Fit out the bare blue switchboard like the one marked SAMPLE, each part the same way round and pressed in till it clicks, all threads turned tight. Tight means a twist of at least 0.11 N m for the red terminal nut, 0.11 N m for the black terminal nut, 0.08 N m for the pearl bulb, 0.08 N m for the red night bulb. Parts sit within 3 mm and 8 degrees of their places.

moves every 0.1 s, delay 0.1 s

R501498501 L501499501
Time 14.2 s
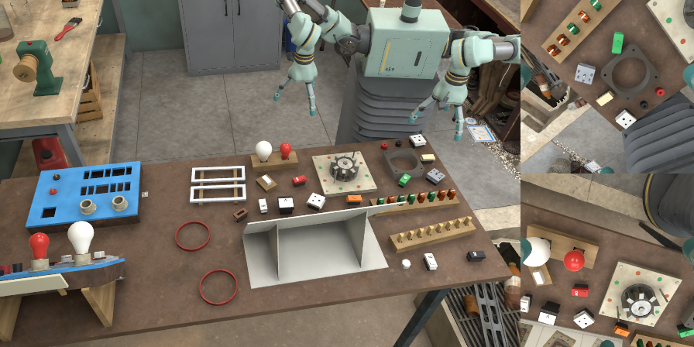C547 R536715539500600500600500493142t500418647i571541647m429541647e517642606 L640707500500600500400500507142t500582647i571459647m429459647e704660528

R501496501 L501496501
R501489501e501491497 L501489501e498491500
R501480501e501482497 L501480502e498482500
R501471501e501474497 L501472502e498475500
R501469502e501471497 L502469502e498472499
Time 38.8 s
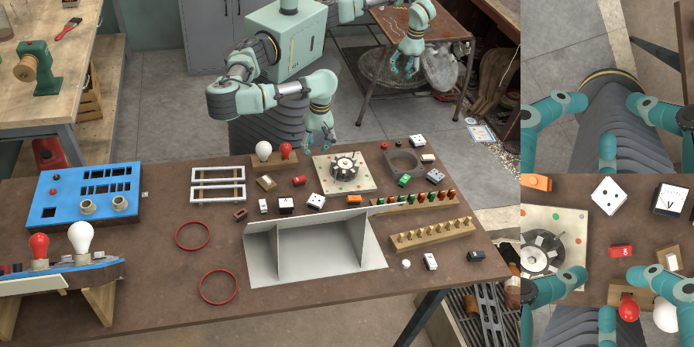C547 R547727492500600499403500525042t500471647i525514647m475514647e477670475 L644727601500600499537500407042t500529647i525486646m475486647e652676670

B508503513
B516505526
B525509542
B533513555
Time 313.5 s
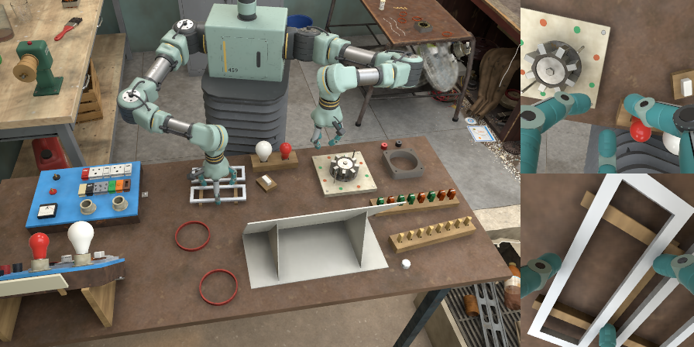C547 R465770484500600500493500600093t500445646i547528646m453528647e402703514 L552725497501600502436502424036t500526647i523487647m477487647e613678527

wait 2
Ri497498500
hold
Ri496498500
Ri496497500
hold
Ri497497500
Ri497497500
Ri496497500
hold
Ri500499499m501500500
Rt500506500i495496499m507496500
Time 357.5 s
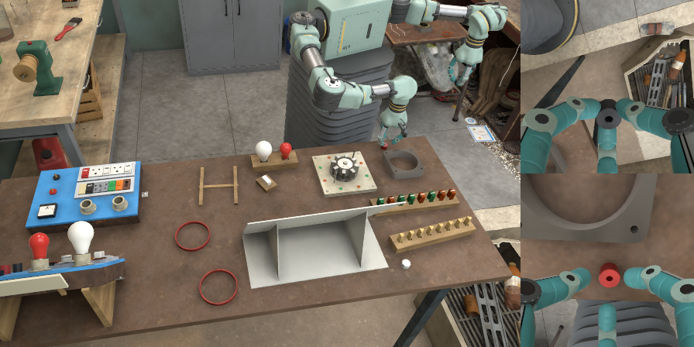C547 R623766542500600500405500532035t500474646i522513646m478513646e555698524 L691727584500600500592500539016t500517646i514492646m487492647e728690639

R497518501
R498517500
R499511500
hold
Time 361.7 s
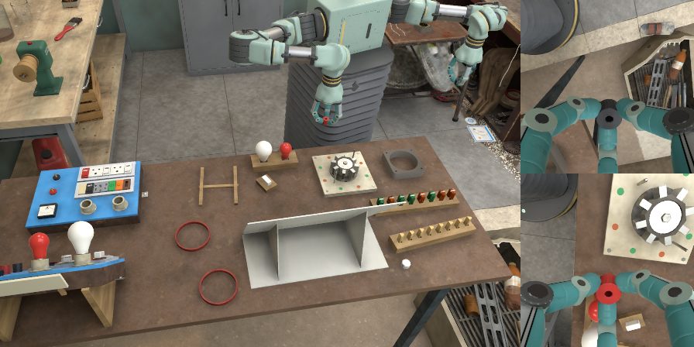C547 R558727527501600500476500403017t500485646i515509646m486508646e488668541 L691727584500600500592500539016t500518646i514493646m487493646e728690639

B500500498
B501499489
Lt500487494i490509494m511510494 B503497475
B506495460
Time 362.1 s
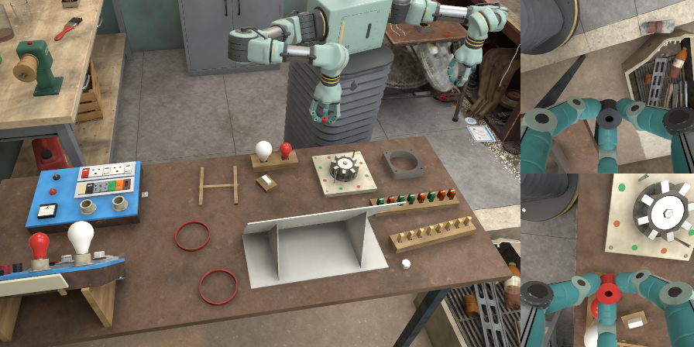C547 R554727527500600500473500404017t500485646i515509646m486508646e485667544 L689727581500600500593500536016t500518646i514493646m487493646e728690634

B507493447
B508492437
Rm512495494 B509491430
B509491426
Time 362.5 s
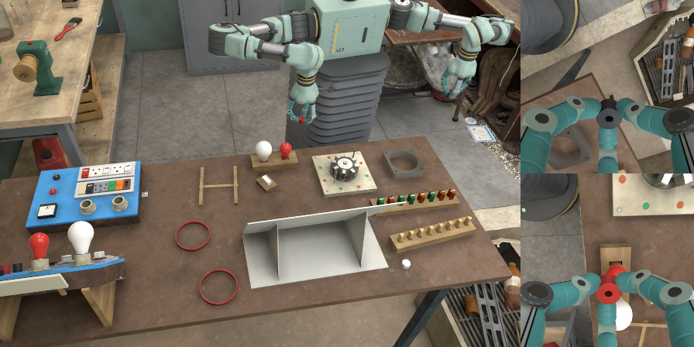C547 R531727529501600500456500410017t500485646i515509646m486508646e467667559 L673727558500600500598499519016t500518646i514493646m487493647e722690605

B509490425
B509490427
B508491434
B507492443
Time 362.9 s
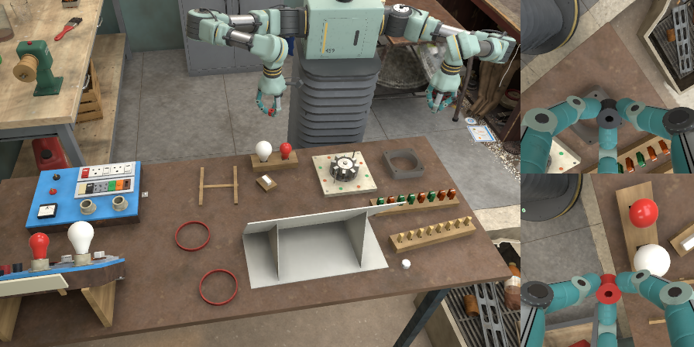C547 R507727538501600500438500421017t500485646i515509646m486508646e450667580 L652727537500600500600500498016t500518646i514493646m487493647e708691572

B506494455
B504496468
B502498483
B502498491
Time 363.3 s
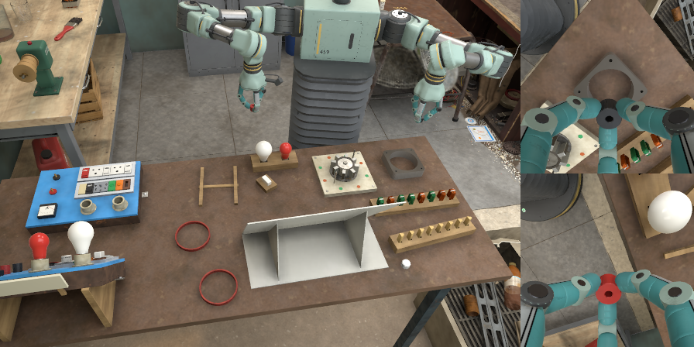C547 R494727545501600499430500428017t500485646i515509646m486508646e442668593 L638726529501600500599499488016t500518646i514493646m487493647e699690557

B506493485
B512486471
B518478457
B523471445
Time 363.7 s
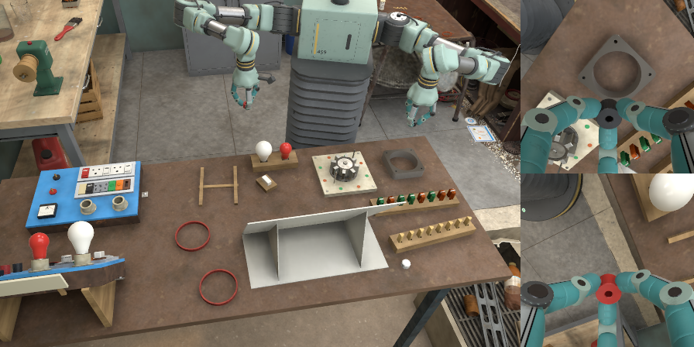C547 R483727547500600500425500434017t500485646i515509646m486508646e434667599 L626727520500600500598500480016t500518646i514493646m487493647e687691544

B527466435
B528464428
B529463425
B529463425
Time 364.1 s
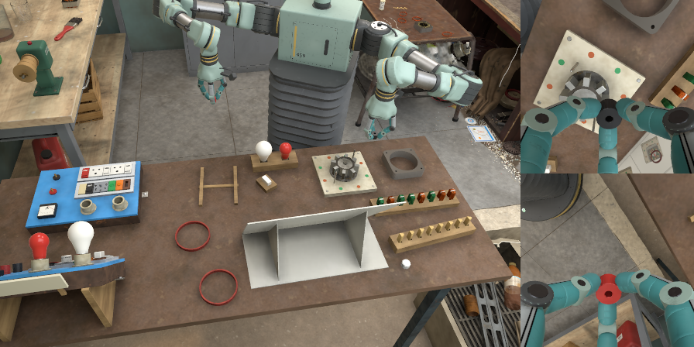C547 R451727560500600499413500450017t500485646i515509646m486508646e413667620 L585727504500600500592500461016t500518646i514493646m487493647e650690515

B527464429
B525467436
B521473446
B517479458
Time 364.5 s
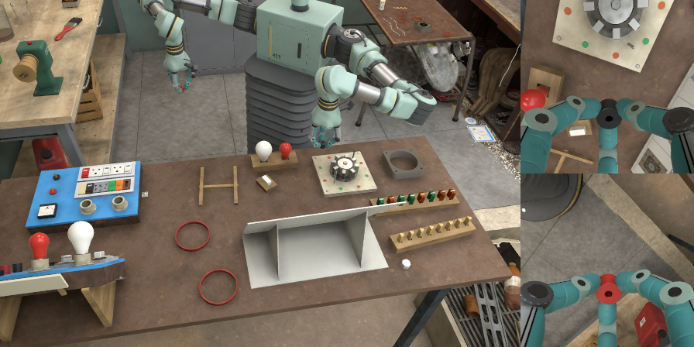C547 R423728576501600499405501468017t500485646i515509646m486508646e398668643 L543727496501600500583499444016t500518646i514493646m487493647e611690495

B511486472
B505494487
B504498494
B510496491
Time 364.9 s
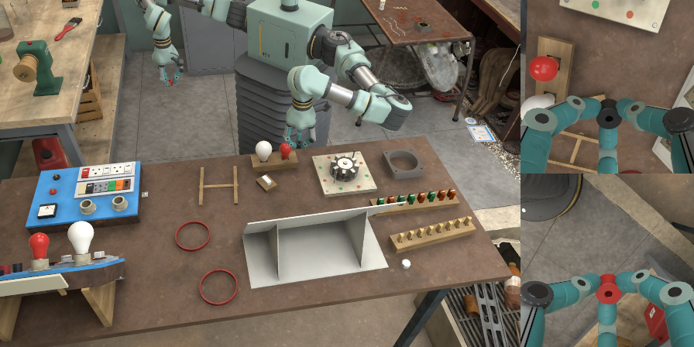C547 R417727582500600499404500473017t500485646i515509646m486508646e395667649 L533727496500600500580500440016t500518646i514493646m487493647e599690490

B519492483
B527488475
B534485468
B540481461
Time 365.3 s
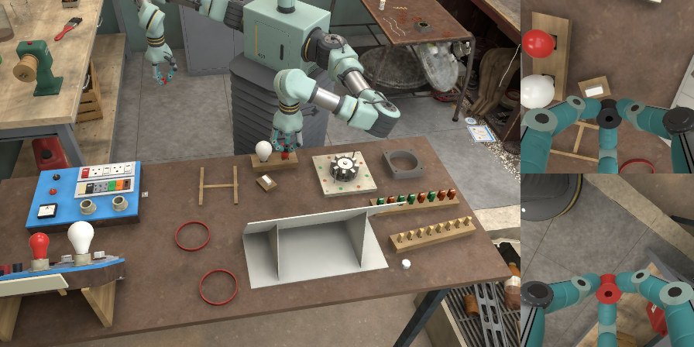C547 R405727584500600500402500479017t500485646i515509646m486508646e387668653 L514727490500600500575500434016t500518646i514493646m487493647e579691480

B545478456
B549476452
B553475449
B555474447
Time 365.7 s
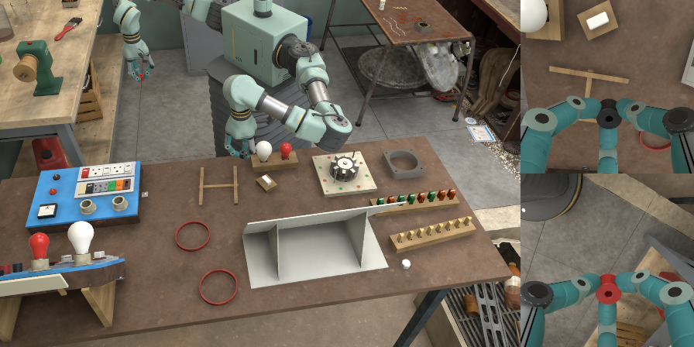C547 R381727592500600499400500493017t500485646i515509646m486508646e373667663 L477727484500600500566500424016t500518646i514493646m487493647e540691465

B555473446
B554474446
B553475448
Rt501509496i486491492 Li491508495 B550476452
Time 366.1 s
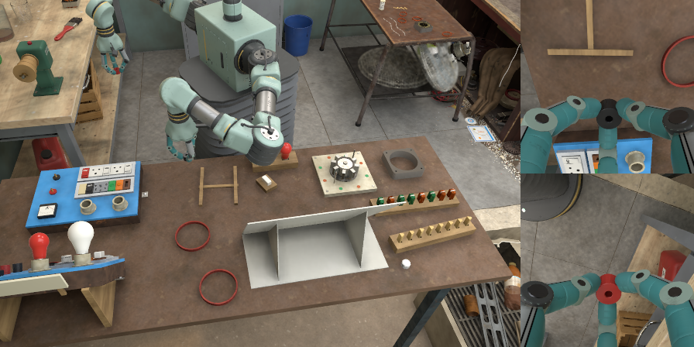C547 R356727605500600499400500509017t500485646i515509646m486508646e360668676 L433727483500600500553500415016t500518646i514493646m487493647e494690454

B546478456
B540481461
B534484467
B527487474
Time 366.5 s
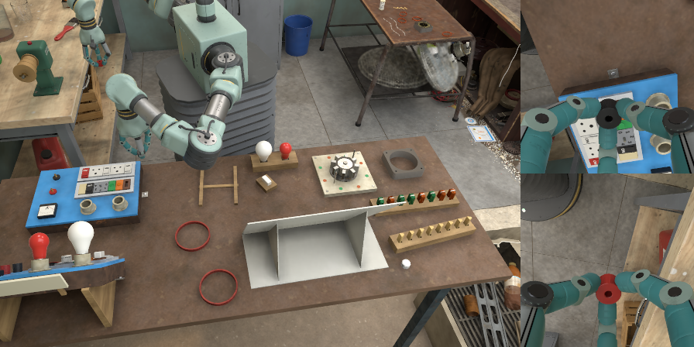C547 R338727618500600499402500521017t500484646i515508646m486508646e351667688 L401727487500600500543500409016t500518646i514493647m487493647e458690451

B520491481
B511495489
hold
hold
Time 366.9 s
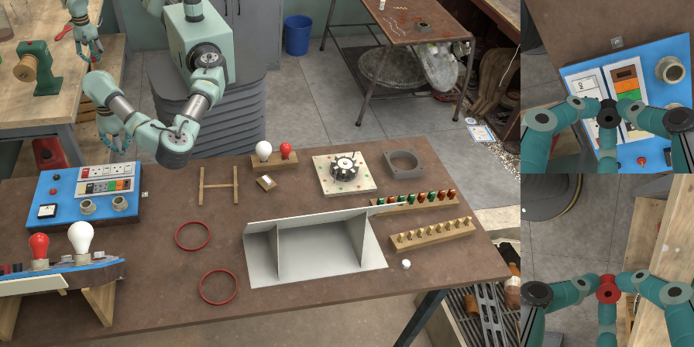C547 R333727622500600499403500524017t500484646i515508646m486508646e348667692 L391727489500600500539500408016t500518646i514493647m487493647e446690451

hold
hold
hold
hold
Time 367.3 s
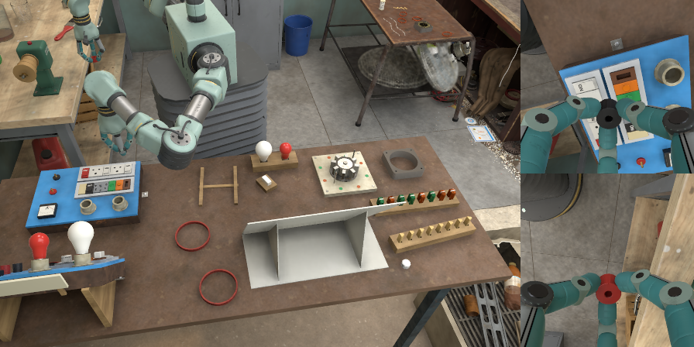C547 R334727622500600499403500524017t500484646i515508646m486508646e348667691 L391727489500600500539500408016t500518646i514493647m487493647e446690451

hold
hold
hold
hold
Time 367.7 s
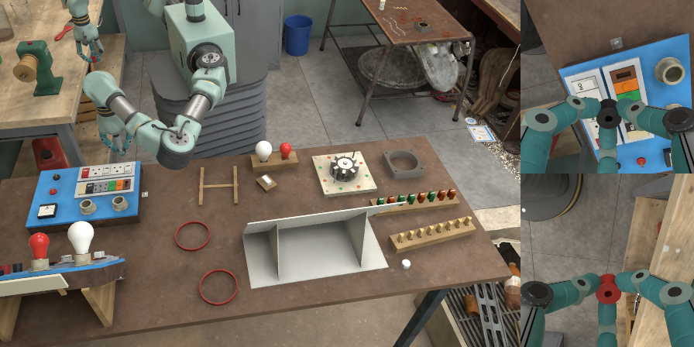C547 R334727622500600499403500524017t500484646i515508646m486508646e348667691 L391727489500600500539500408016t500518646i514493647m487493647e446690451

hold
L485504501500493500500
Rt501509496i486492492m511495495 L468508501500485500500
L447515502500475500500e455506512
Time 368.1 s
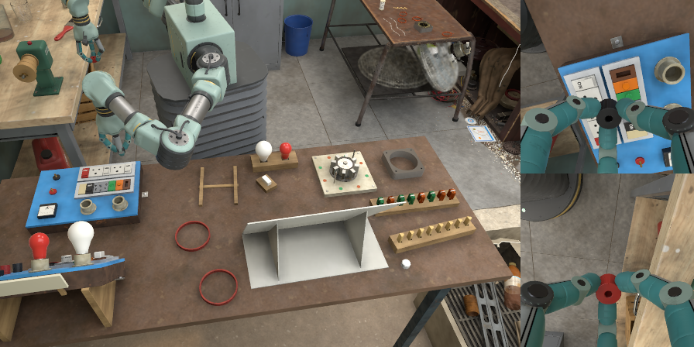C547 R334727622500600499403500524017t500484646i515508646m486508646e348667691 L388728489500600500544500410016t500518646i514493647m487493647e443691452

L432519502500468500500
L422522502500464500500e438505523
L418522502500462500500
L417523502500461500500
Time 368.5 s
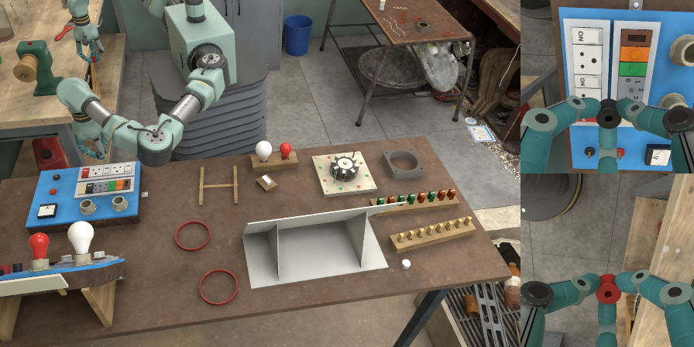C547 R333727622500600499403500524017t500485646i514509646m486508646e348668691 L365734489501600501572500431016t500518646i514493647m487493647e426693458

L418523503500461500500
L419524503500461500500e435507545
L423525502500461500500
L434528502499463500500
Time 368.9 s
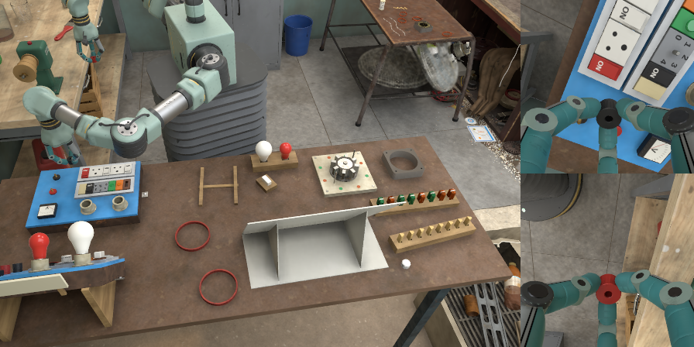C547 R333727622500600499403500524017t500485646i514509646m486508646e348667691 L340741490502600502594499466016t500518646i514493647m487493647e406695471

L449532501499466500500
L469530501499475500500
L485524500
L496515499
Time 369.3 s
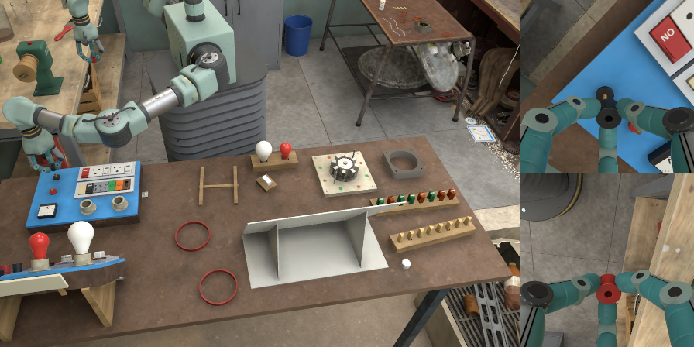C547 R333727622500600499403500524017t500485646i514509646m486508646e348667691 L327751491503600502600497496016t500518646i514493647m487493647e395700482

hold
L501502500500499501500
hold
Lt500486493
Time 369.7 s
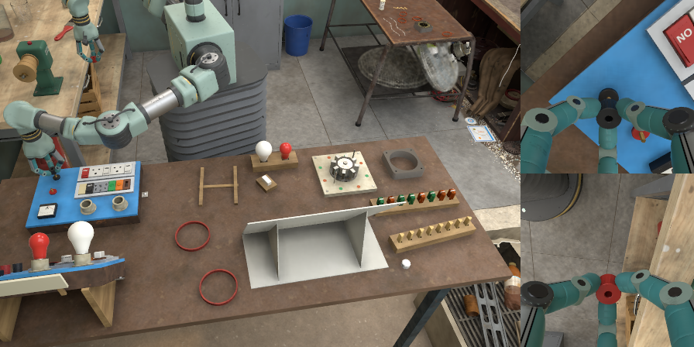C547 R333727622500600499403500524017t500485646i514509646m486508646e348667691 L326753491502600502600498498016t500518646i514493647m487493647e395701482

hold
L502499500
hold
L502499499500500501500
L503500499499500501500
L503501499
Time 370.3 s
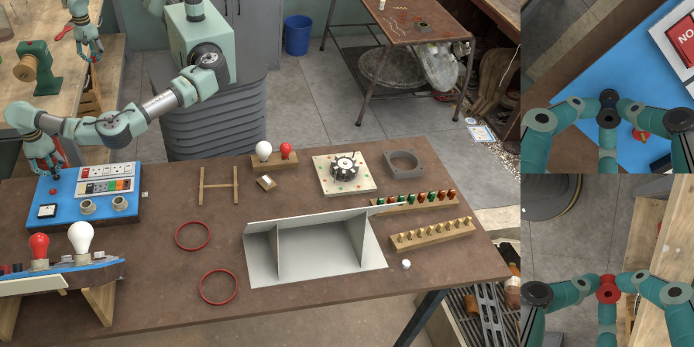C547 R333727622500600499403500524017t500485646i514509646m486508646e348667691 L326753491501600502600499498016t500518646i514493647m487493647e396701482

L503504499
L502505499
L501506499
L501505500
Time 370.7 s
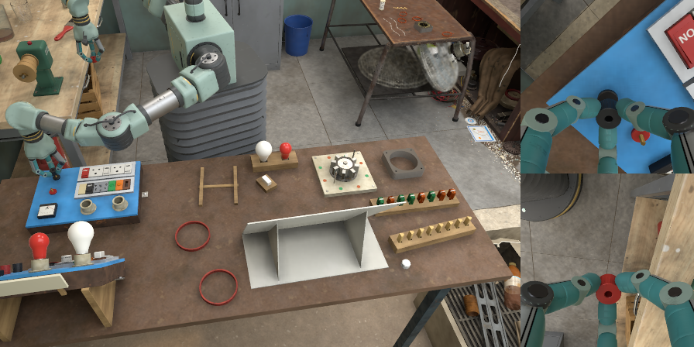C547 R333727622500600499403500524017t500485646i514509646m486508646e348667691 L326755490501600501600499498016t500518646i514493647m487493647e396703482

L501504500
L502503500
hold
L502500500
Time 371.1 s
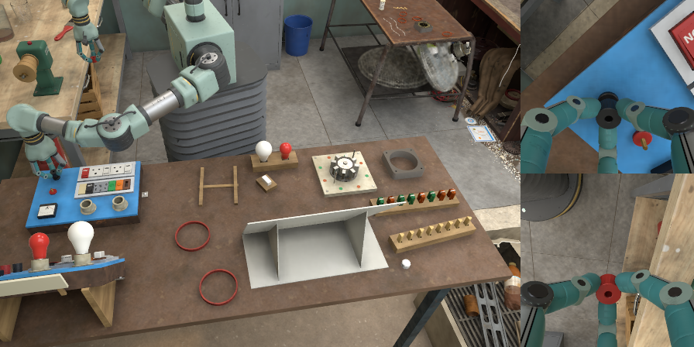C547 R333727622500600499403500524017t500485646i514509646m486508646e348667691 L326756490501600501600499498016t500518646i514493647m487493647e396703482

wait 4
L503499499
Rt501509496i486492492
Rt501509496
Rt501509496
Rt501509496
Rt501508496
Rt501508496
Rt501509496 L502499499
Rt501509496 L502500499
Rt501509496 L502502499
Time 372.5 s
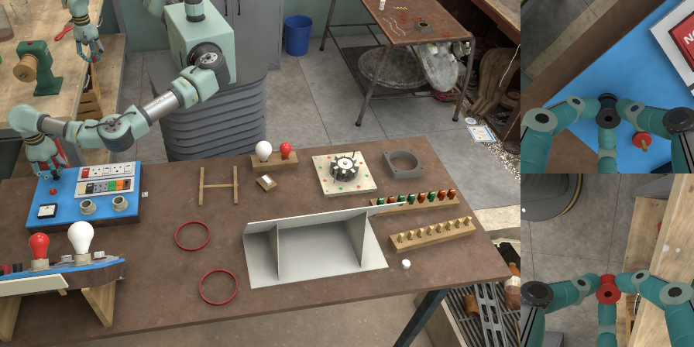C547 R333727622500600499403500524017t500485646i514509646m486508646e348667691 L327756490501600501600499498016t500517646i515493647m487493647e396704482

Rt501508496 Li489508494m510510493
Rt501508496
Rt501508496
Rt501509496
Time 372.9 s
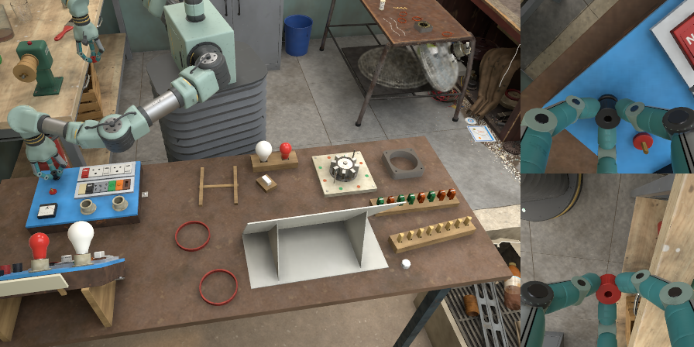C547 R333727622500600499403500524017t500485646i514509646m485508646e348667691 L326757490501600501600499498016t500517646i515492647m487492647e396704482

Rt501509496
Rt501508496
Rt501508496 L502499499500504500500t500486493i487509493m511512493
Rt501508496 L503499499500524501500t500485492i486510492m512512492
Rt501508496 L503499499499547501500
Rt501509496 L503499499499566501500
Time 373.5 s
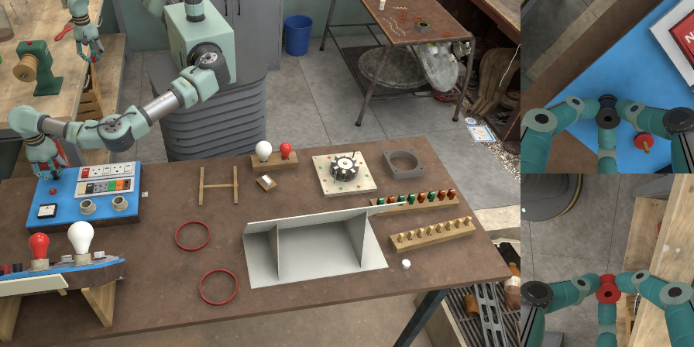C547 R333727622500600499403500524017t500485646i514509646m485508646e348667691 L326757491500600501599500487016t500517646i514492647m487492647e397703481

Rt501509496 L503499499500576501500
Rt501508496 L503499499500579501500
Rt501508496 L503499499500581500500
Rt501508496 L503499498500581500500
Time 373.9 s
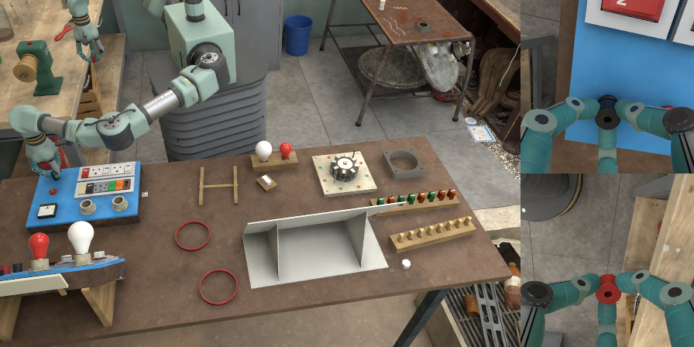C547 R333727622500600499403500524017t500485646i514509646m485508646e348667691 L327757491500600500561501421016t500516646i514491647m486492647e397700480

Rt501508496 L502499498500582500500i488512492m514512491
Rt501508496 L502499498500581500500
Rt501508496 L502499498500581501500
Rt501508496 L502499498500581501500
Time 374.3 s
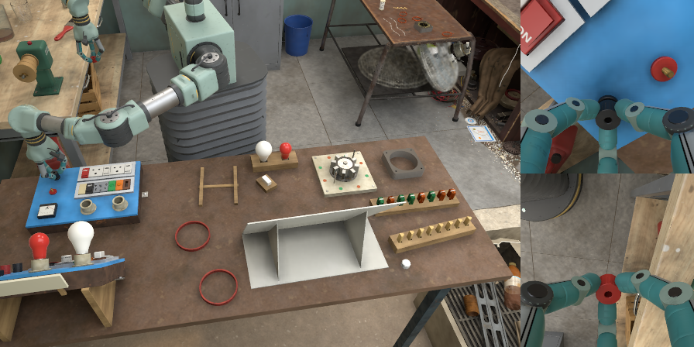C547 R333727622500600499403500524017t500484646i514509646m485508646e348667691 L327757491500600501481501402016t500517646i513491647m486493647e397696480

Rt501508496 L502499498499582501500
Rt501508496 L502499498499582501500e497495502
Rt501508496m511495494 L501499498499582501500
Rt501508496 L501499498500582500500t500486493i489513492m515511491
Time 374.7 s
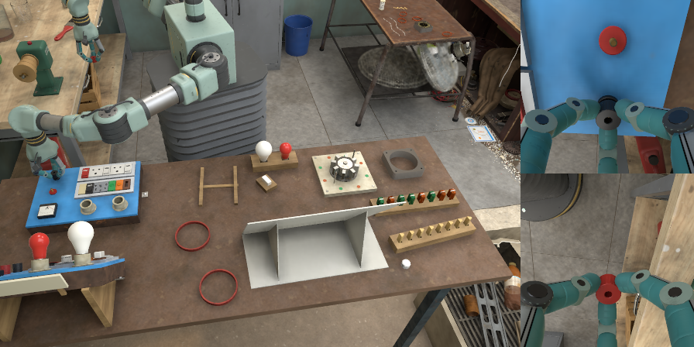C547 R333727622500600499403500524017t500484646i514509646m485508646e348667691 L327757491500600500413500451016t500517646i513492646m486493647e397693479

Rt501508496 L501499499500582500500
Rt501509497 L501499499500582500500
Rt501509497 L501499499500582501500
Rt501509497 L501499499500581501500
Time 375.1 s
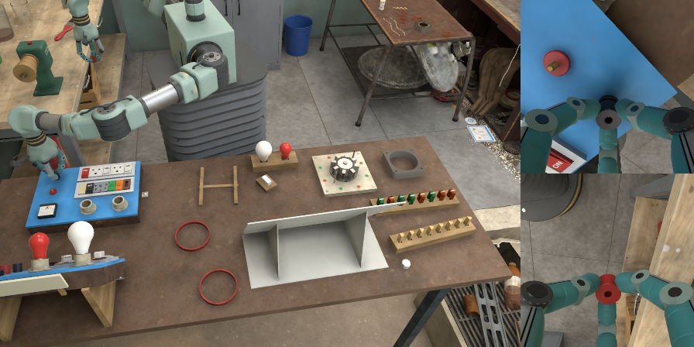C547 R333727622500600499403500524017t500484646i514509646m486508645e348667691 L327757491500600500406500534016t500517646i513492646m486493647e397690480

Rt501509496 L501499499500581501500
L501499500500581501500
L501499500500581500500
L502500500500581500500
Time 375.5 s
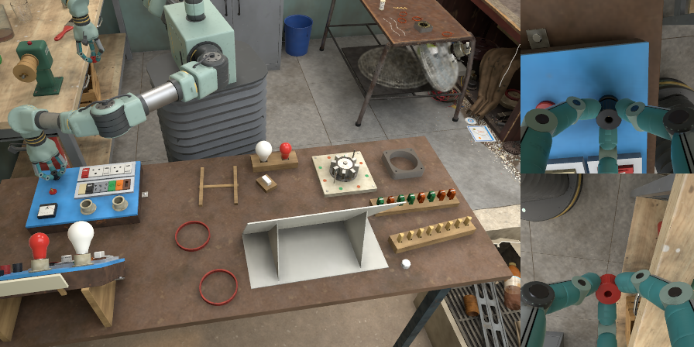C547 R333727622500600499403500524017t500484646i514509646m486508645e348667691 L327757490500600500465500594016t500517646i514492646m486493647e396687480

L502500500500581500500
L502499500500581500500
L502499500500577500500
L502499500500557500500
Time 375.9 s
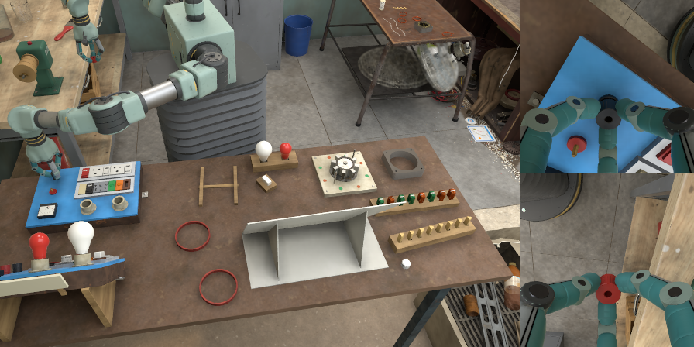C547 R333727622500600499403500524017t500485646i514509646m486508645e348667691 L327757490500600500548500588016t500517646i514493646m487493647e396685480

Rt501509496i487491493m511496495 L503499500500534500500
Rt501509496
Rt501509496
Rt501509495
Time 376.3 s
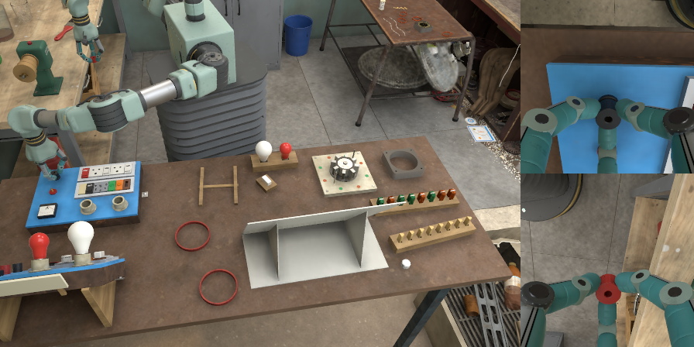C547 R333727622500600499403500524017t500485646i515508646m486509645e348667691 L327757490500600500578500562016t500517646i514492646m487493647e396684481

Rt501509495i486492492m510495495
Rt501509495 Lt500489495i490509494m511508494
Rt501509496 L503499500501499500500t500496498i497503498m504503498
Rt501509496 L503498500501498500500t500501500i501500500m499500500
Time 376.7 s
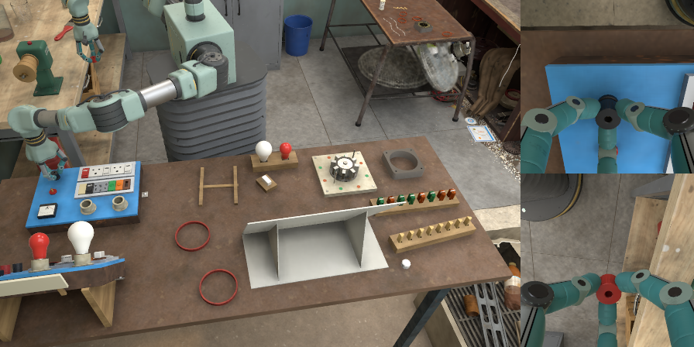C547 R333727622500600499403500524017t500485646i515509646m486508645e348667691 L327757490500600500579500562016t500517646i514492647m487492647e396684480

Rt501509496 L502498500501497500500t500502500i502499500m498499500
L502499500500493500500t500504500i502499500m497499500
L502499500500475500500t500504500i503499500m497499500
L502499500500454500500t500502500e497507502
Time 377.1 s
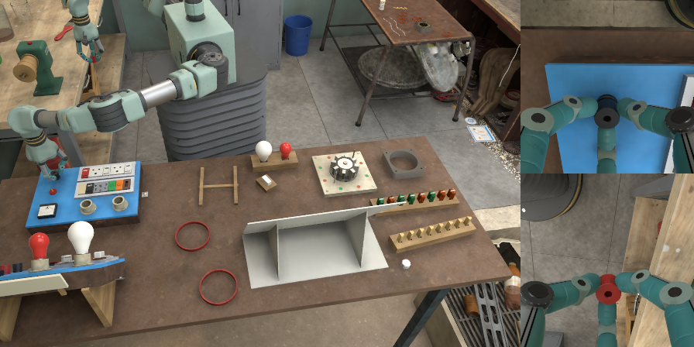C547 R333727622500600499403500524017t500485646i514509646m486508645e348667691 L327757490500600500576500565022t500520646i517490647m485491647e396685480

L502498500500436500500m498499500
L502499500500426500500i501499499m497499499
L502498501500421500500i501499500m498499500
L502499501500419500500t500501501m498499500
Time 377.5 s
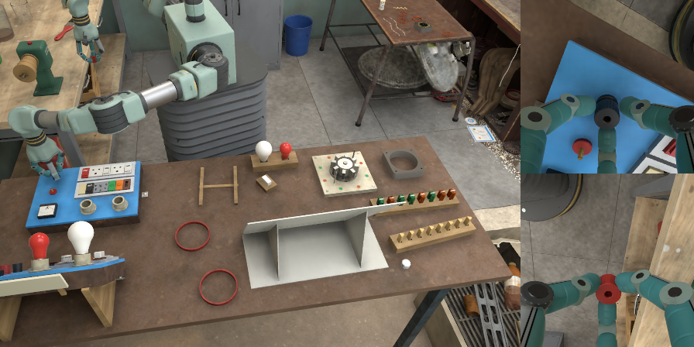C547 R333727622500600499403500524017t500485646i514509646m486508645e348668691 L327757491500600500521500598027t500522646i519490647m482490646e396686480

L502499500500419500500e498511501
L502499500500419500500
L501499500500419500500
L502499500500418500500
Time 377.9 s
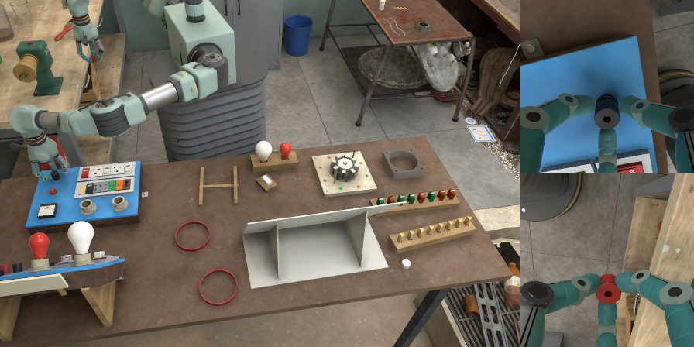C547 R333727622500600499403500524017t500485646i514509646m486508645e348668691 L327757491500600500440500580029t500523647i520489647m480489647e397689480

L502499500500418500500
L502498500500418500500
L501498500500419500500
L501499500500419500500
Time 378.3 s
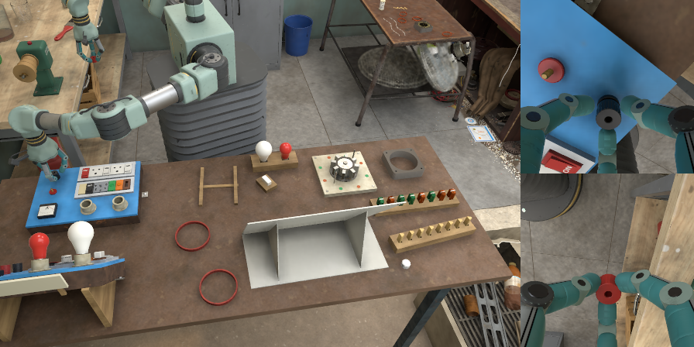C547 R333727622500600499403500524017t500485646i514509646m486508645e348668691 L327757491500600500400500506029t500523647i520489647m480489647e397691479

L501499500500419500500e498513503
L502499500500419500500
L502499500500418500500
L502499500500418500500
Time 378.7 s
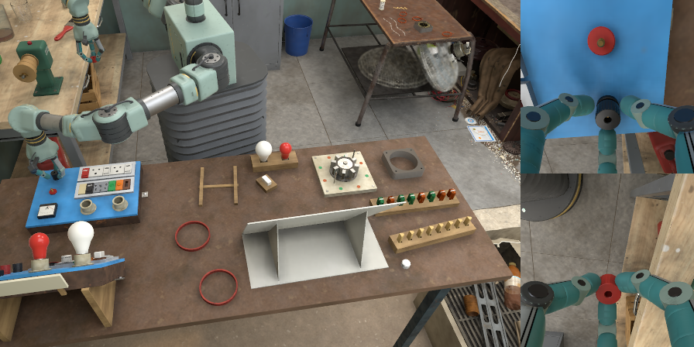C547 R333727622500600499403500524017t500485646i514509646m486508645e348668691 L327757491500600500431500428029t500523647i520489647m480489647e397694479

L501498500500418500500
L502499500500419500500
L502499500500419500500
L502499500500419500500
